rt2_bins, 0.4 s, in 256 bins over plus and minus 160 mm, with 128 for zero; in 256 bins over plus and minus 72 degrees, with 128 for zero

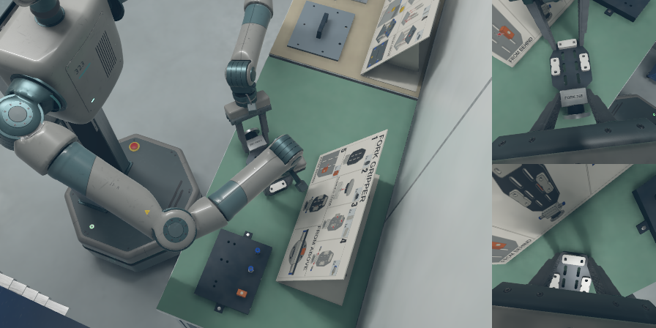R 641 -9 23, -5 4 -100, -70 -72 0, 67. L 532 97 34, 29 -28 -92, -70 -72 0, 60. Base. Camera 770 -591 1415, -16 40 -90, 94 35 -1

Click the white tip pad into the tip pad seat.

0 129 125 147 128 128 129 122 128 128 128 128 128 128 156 128 128 128
